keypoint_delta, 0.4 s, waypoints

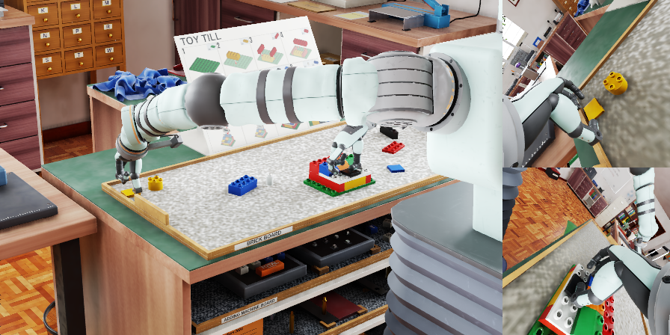R 203 677 1652, -10 99 -8, -77 -12 -62, 20, tips 14 17 89, 14 63 92, 5 36 62. L -248 702 1617, 1 100 0, 54 -1 -84, 29, tips 12 -11 91, 13 -68 91, 5 -36 62. Camera 723, 0 37 93, 100 -1 0

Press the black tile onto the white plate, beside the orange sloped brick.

R500506500504500502497499496t499499502i500499500m500500500 L501500500497500504502500497t500500500i499500500m500500500
